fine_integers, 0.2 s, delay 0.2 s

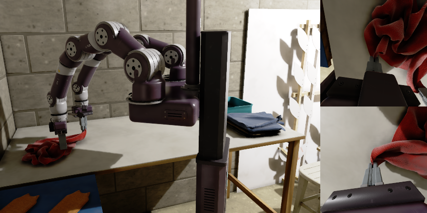R 553 -172 862, 1 0 -100, 61 79 0, 3. L 507 62 863, -1 0 -100, 59 -81 -1, 3. Base. Camera -234 984 1342, 29 -92 -27, -96 -29 -2
55261,-17206,86154,10130,29691,48,284,50720,6228,86311,-29847,-9753,205,264,0,0,0

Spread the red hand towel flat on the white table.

55111,-19148,86107,10652,29532,39,47,51391,4352,86230,-30004,-9274,210,0,-530,-20,356
